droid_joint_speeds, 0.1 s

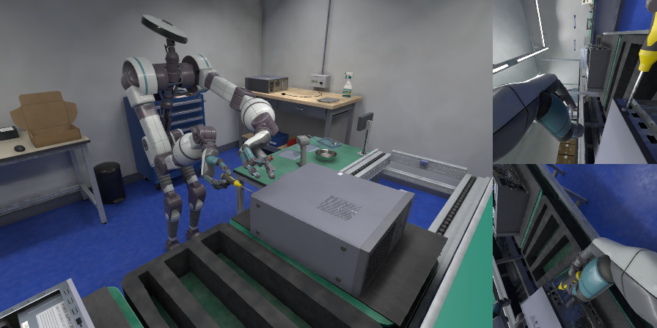R joints 43 -2 -2 107 162 77 -24, 846 -246 1012, 99 8 -9, -4 -53 -85, 14, tips 24 40 153, 33 74 154, 9 74 154. L joints 99 -4 -72 35 -55 20 65, 1055 -261 1109, 83 -28 -48, 13 94 -32, 24, tips 21 -27 153, 22 -89 155, 9 -54 93. Torso joints 495. Base. Camera 1582 -840 1496, -66 63 -41, 69 72 -1

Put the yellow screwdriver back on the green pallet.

[-0.02, 0.41, -0.60, -0.06, -0.62, 0.04, 0.03, 1.00, 0.000, 0.000, 0.000, 0.000, 0.000, 0.000, 0.000, 0.000, 0.000, 0.01, 0.00, 0.00, 0.00, 0.00, 0.00, 0.00, 0.80, 0.000, 0.000, 0.000, 0.000, 0.000, 0.000, 0.000, 0.000, 0.000, -0.002, 0.000, 0.000, 0.00]
